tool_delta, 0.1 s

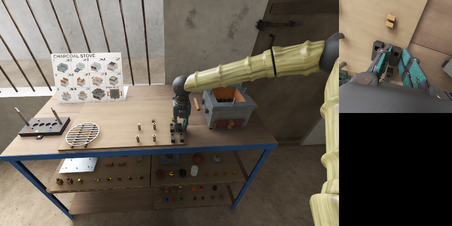R 56 581 603, 0 100 0, 100 0 7, 29. Base. Head -9 39. Camera 618, 0 64 77, 100 0 0

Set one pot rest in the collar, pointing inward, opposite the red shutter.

R500500500500500500471 B500500500 E501500
